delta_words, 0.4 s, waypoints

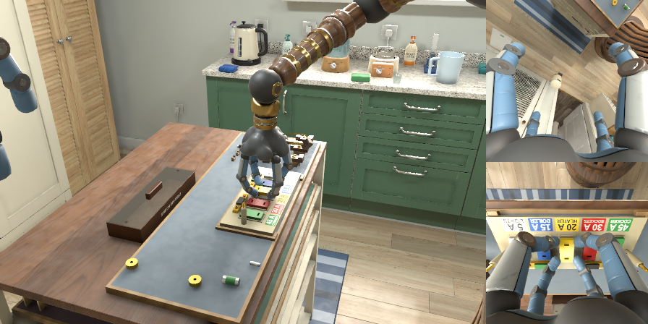R 49 603 1000, 0 100 0, -90 0 -43, 45, tips 0 -33 179, 32 0 179, 0 31 178, -32 -1 178. L -296 153 354, 0 100 0, 49 0 87, 195, tips 0 110 179, 110 0 179, 0 -110 179, -110 0 179. Base. Camera 664, -1 46 89, 100 2 0

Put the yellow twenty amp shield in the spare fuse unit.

R left 1 down 5 close 15t500502499i498499499m498498499r502501499 L right 0 tipaway 0 B500500500
